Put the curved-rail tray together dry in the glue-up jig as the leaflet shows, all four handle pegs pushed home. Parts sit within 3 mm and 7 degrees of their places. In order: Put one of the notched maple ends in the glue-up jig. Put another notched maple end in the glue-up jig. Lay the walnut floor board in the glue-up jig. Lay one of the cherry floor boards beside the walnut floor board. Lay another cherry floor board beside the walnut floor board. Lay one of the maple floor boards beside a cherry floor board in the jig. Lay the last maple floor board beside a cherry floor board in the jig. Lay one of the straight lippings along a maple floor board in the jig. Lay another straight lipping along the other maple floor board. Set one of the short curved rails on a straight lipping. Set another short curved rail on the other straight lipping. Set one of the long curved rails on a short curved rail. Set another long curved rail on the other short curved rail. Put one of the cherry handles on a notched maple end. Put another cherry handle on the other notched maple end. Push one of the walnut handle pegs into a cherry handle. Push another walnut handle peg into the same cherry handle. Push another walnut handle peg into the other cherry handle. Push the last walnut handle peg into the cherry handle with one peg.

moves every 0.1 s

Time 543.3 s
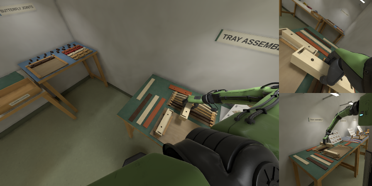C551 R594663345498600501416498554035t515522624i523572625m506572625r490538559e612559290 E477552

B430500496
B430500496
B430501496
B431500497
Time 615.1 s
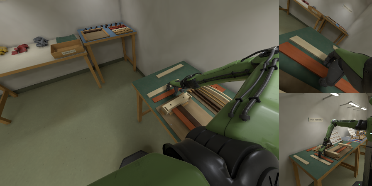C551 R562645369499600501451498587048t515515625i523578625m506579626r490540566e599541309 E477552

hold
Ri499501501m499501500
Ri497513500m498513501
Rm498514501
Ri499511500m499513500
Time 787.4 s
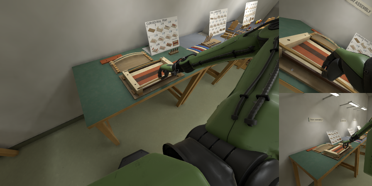C551 R539618380487599508448486584003t515538624i524556625m506556625r490538559e590524312 E477552

R500501499
R500501498
hold
R500501499
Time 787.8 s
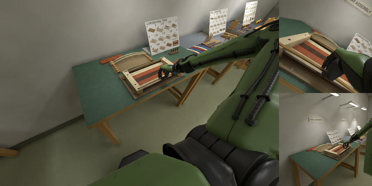C551 R539618379487599508447486584003t515538623i524557625m506557625r490538559e590525312 E477552

hold
R499501500499500499500
hold
hold
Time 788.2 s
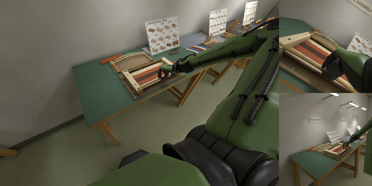C551 R539618380487599508447487584003t515538623i524557625m506557625r490538559e589524313 E477552

hold
hold
hold
R500501500
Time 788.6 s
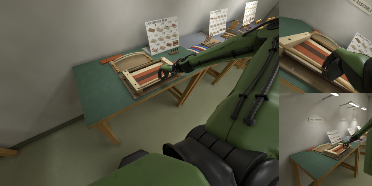C551 R539618380487599508447487584003t515538623i524557625m506557625r490538559e589524313 E477552

R500505500e500506500
R500507500e501509499
R500505500e500506500
R500501500
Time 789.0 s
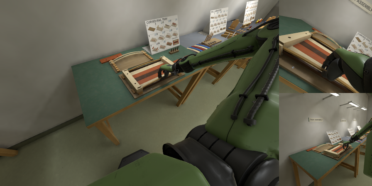C551 R538618380487599508447487584003t515538624i524557625m506556625r490538559e589524313 E477552

hold
hold
Rt501507498i499496499m500496499
Rt500501500i500499500m500499500
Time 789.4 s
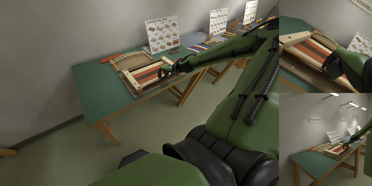C551 R539618380487599508447487584005t515537624i524557626m506557625r490538559e589524313 E477552

Rt500499500i500501500m500501500
Rt500498500i500502500m500502500
Rt500498500i500503500m500503500
hold
Rt500498500r500500502
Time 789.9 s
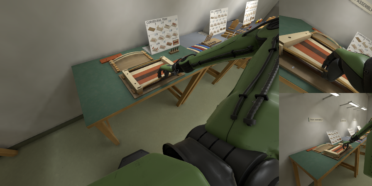C551 R539618380487599507447487584010t515535624i524560626m506560625r490538559e589524313 E477552

Rt500498500m500501500r500501504
Rt500498500r500501504
Rr500502504
Rr500501503
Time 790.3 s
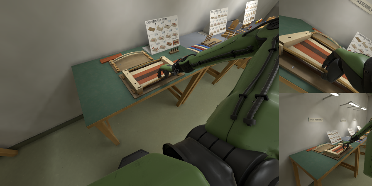C551 R539618380487599507447487584013t515533624i524561626m506561625r490540564e589524313 E477552

Ri499501500
hold
R499498500
R499493500e501494499
R500486499e501486500
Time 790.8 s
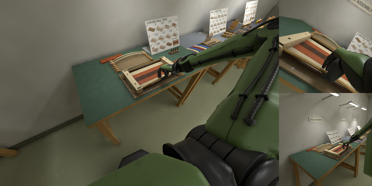C551 R538618380487599508447487584013t515533624i523562626m506561625r490540565e589524313 E477552

R500482499e501482500
R500485499e501485500
hold
hold
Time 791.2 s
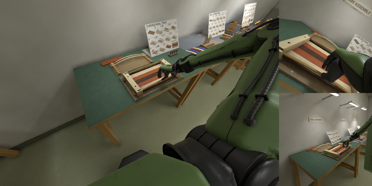C551 R539618380487599508447487584013t515533624i523562626m506561625r490540565e589524313 E477551

hold
hold
hold
B502500503
R500499500 B507500514
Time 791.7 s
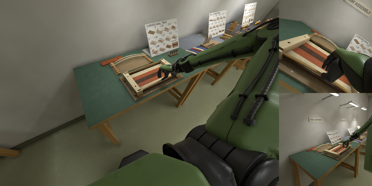C551 R538618380487599508447487584013t515533624i523562626m506561625r490540565e589524313 E477552

B515500530
B523501545
R497501502 B530502558
B535502566
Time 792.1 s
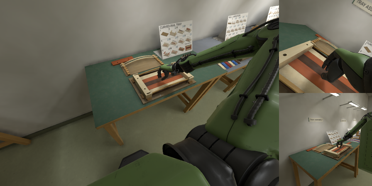C551 R538618380487599508447486584013t515533624i523562626m506561625r490540565e589524313 E477552

B537502569
R498499499 B537502571
R499499499 B536502570
B534502565
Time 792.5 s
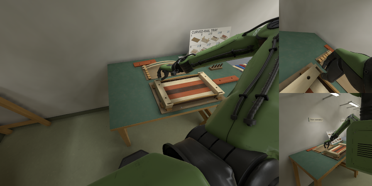C551 R538618380487599508447487584013t515533624i523562626m506561625r490540565e589524313 E477552

B529502555
B522501542
B514501526
R502498497 B506501511
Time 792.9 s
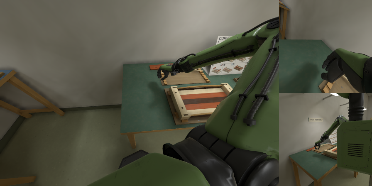C551 R538618379488599507447487584013t515533624i523562626m506561625r490540565e589524312 E477551

R503499498
hold
hold
hold
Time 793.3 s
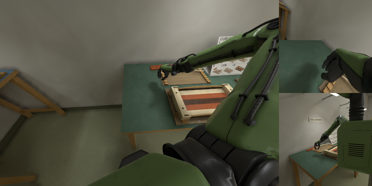C551 R538618380487599508447487584013t515533624i523562626m506561625r490540565e589524313 E477552

hold
hold
hold
R512503508500503500500 B500500500
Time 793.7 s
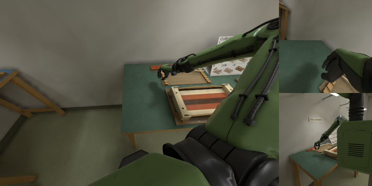C551 R538618380487599508447487584013t515533624i523562626m506561625r490540565e589524313 E477552

R526506517501507499500
R537507524501510499500
R542504527501511499500
R543500529501511498500
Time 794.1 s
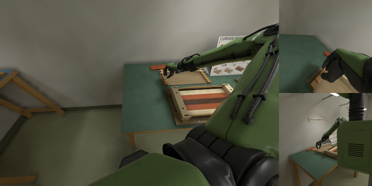C551 R550620388489599510457486589013t515533624i523562626m506561625r490540565e591528313 E477552

R543497529501511498500
R543492530501512498500
R543489529501512498500
R542485529501511498500
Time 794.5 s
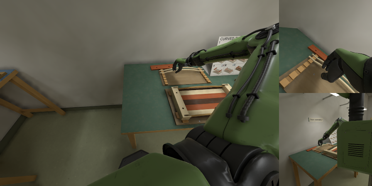C551 R570618400493599513472486595013t515533624i523562626m506561625r490540565e590530315 E477552

R541482528501511498500
R539478527501511498500
R536476524501510498500
R527479518501507499500
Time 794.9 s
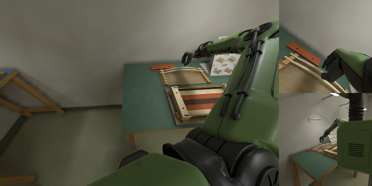C551 R589608413497599515489485598013t515533624i523562626m506561625r490540565e586531318 E477552

R516486511501505499500
R507493506
hold
hold
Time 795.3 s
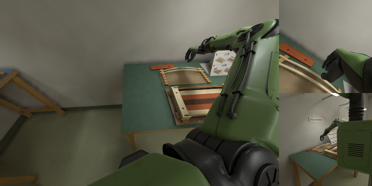C551 R594604417499599516493484599013t515533624i523562626m506561625r490540565e584532320 E477552

hold
R500502500
R500508500e500508500
R500517500e500517500
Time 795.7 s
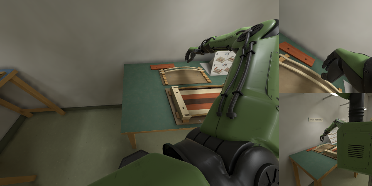C551 R594604416499599516493484598013t515533624i523562626m506561625r490540565e584531320 E477551

R500524500e500523500
R500526501e500523501
R500526500e499523501
R500523500e500522500
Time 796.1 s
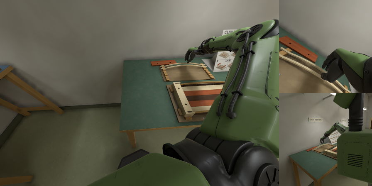C551 R593606416499599516493484599013t515533624i523562626m506561625r490540565e584531320 E477552

R500516500e501520499
R500507501e500511499
hold
hold
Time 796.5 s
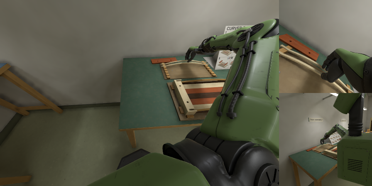C551 R594604417499599516493484598013t515533624i523562626m506561625r490540565e584532320 E477552

hold
hold
hold
R500505500e500505500
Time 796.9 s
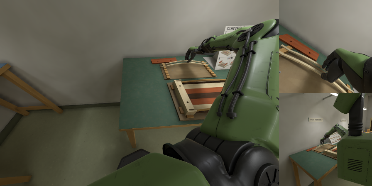C551 R593604417499599516493484598013t515533624i523562626m506561625r490540565e584531320 E477551

R500511499e500512500
R500516500e500516500
R500515501e500515500
R500508501
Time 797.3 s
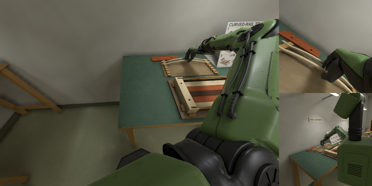C551 R594604416499599516493484598013t515533624i523562626m506561625r490540565e584531320 E477552

hold
R499499499
hold
hold
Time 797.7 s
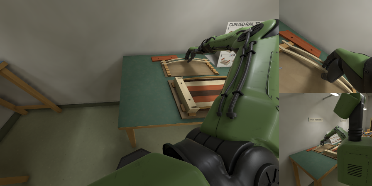C551 R594604417499599516493484598013t515533624i523562626m506561625r490540565e584532320 E477552

Rt500501501i500497500m500497500
Rt500504501i500494500m500495500
Rm500495500
Rt500506500i500494500m500495500
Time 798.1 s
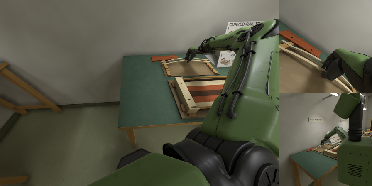C551 R594604417499599516493484598006t515535625i523557626m506557626r490540565e584532320 E477552

Rt500502500i500494500m500499500
Rt501506498i500497499m500498499
Rt501512495i499496497m500496497r500501498
Rt502517493i498494496m500493496r500500497
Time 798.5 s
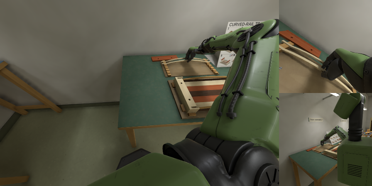C551 R593604416499599516493484598003t515537624i524556626m506556625r490540564e584532320 E477552

Ri498493497r500500497
Rt502515495i498492497m499493497r500500497
Rr500500497
Rr500500497
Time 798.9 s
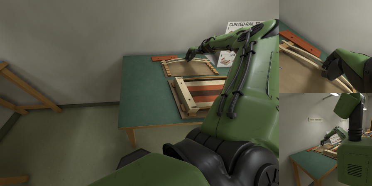C551 R594604416499599516493484598003t515538624i523556625m506556625r490540560e584532320 E477552

hold
Rr500498499
hold
hold
Rr500499500
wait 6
R500499500
R500495500e500496500
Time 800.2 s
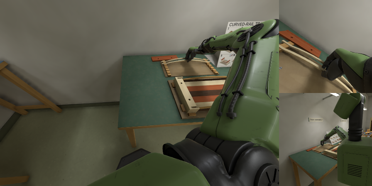C551 R594604416499599516493484598003t515538624i523556625m506556625r490538559e584532320 E477552

R500489500e500490500
R499483499e500484500
R499479499e500479500
R499474499e501477499
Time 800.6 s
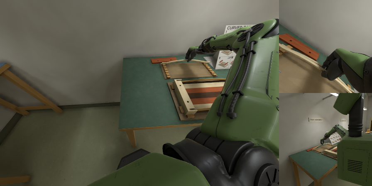C551 R594604417499599516493484598003t515538624i523556625m506556625r490538559e584530320 E477552

R500472499e501476499
R500473499e500477499
R499477499e500478500
R499477499e500478500
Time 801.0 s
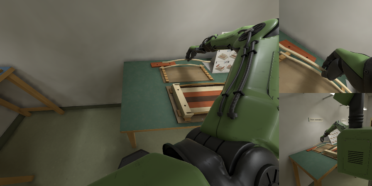C551 R594603417498599516492484598003t515538624i523556625m506556625r490538559e584531320 E477552

R499477499e500478500
R500476499e500478500
R500477499e500478500
R499477499e500478500
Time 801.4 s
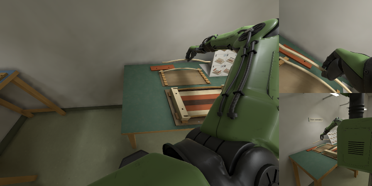C551 R594603417498599516492484598003t515538624i523556625m506556625r490538559e584531320 E477552

R499477499e500478500
R499476499e500478500
R500476499e500478500
R500477499e500478500
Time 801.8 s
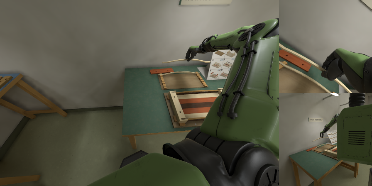C551 R594603417498599516492484598003t515538624i523556625m506556625r490538559e584531320 E477552

R499481499e500479500
R499486499e499482501
R499492500e500490501
hold
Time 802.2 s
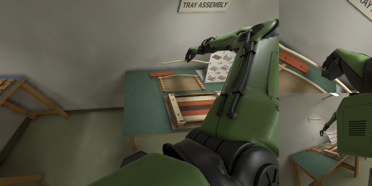C551 R593604416499599516493484598003t515538624i523556625m506556625r490538559e584532320 E477551

hold
hold
hold
hold
